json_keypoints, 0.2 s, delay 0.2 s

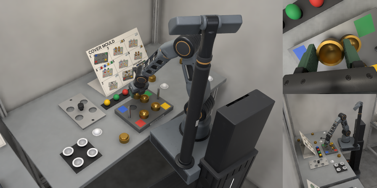R 429 118 980, 37 -3 -93, -8 -100 0, 54. Base. Camera -555 730 1967, 63 -42 -65, -54 -84 1
{"arm": {"points": [385.4, 121.4, 1091.1, 432.3, 154.6, 979.6, 426.1, 81.0, 979.5]}, "base": [0.0, 0.0, 0.000]}

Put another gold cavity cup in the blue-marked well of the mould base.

{"arm": {"points": [357.5, 164.1, 1076.1, 403.8, 192.7, 964.4, 398.4, 129.0, 964.2]}, "base": [-0.1, 0.0, 0.001]}
